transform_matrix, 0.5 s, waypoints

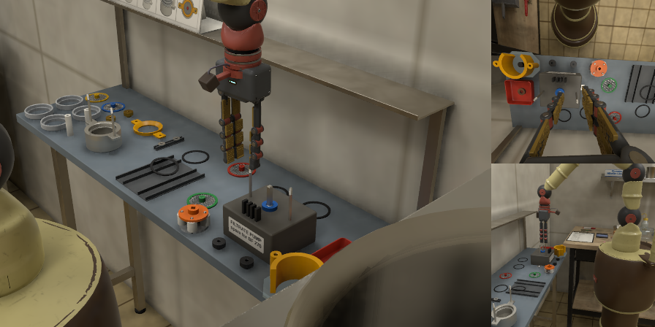R 490 -172 179, 1 0 -100, 26 97 0, 40. Camera -467 -687 748, 78 41 -48, 47 -88 0
matrix: -0.966 0.260 0.006 0.490 0.260 0.966 -0.003 -0.172 -0.006 -0.001 -1.000 0.179; gripper: 0.040

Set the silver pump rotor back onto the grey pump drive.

matrix: -0.932 0.361 0.004 0.469 0.361 0.932 -0.002 -0.068 -0.005 0.000 -1.000 0.073
